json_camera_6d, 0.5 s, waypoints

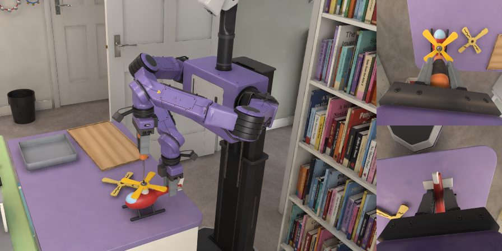R -66 238 1526, -4 89 45, 53 39 -75, 23. L -151 74 1385, -5 89 45, -36 -43 83, 32. Base. Camera 939, 4 -90 -44
{"right": {"position": [-0.066, 0.238, 1.526], "rotation": [0.846, -0.210, 0.491, 0.533, 0.394, -0.749], "gripper": 0.023}, "left": {"position": [-0.151, 0.074, 1.385], "rotation": [-0.933, 0.114, -0.341, -0.356, -0.435, 0.827], "gripper": 0.032}, "base": [0.000, 0.000, 0.000]}

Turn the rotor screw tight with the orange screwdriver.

{"right": {"position": [-0.067, 0.238, 1.527], "rotation": [0.840, -0.213, 0.499, 0.541, 0.395, -0.743], "gripper": 0.000}, "left": {"position": [-0.151, 0.075, 1.384], "rotation": [-0.884, 0.163, -0.439, -0.466, -0.409, 0.785], "gripper": 0.020}, "base": [0.000, 0.000, 0.000]}
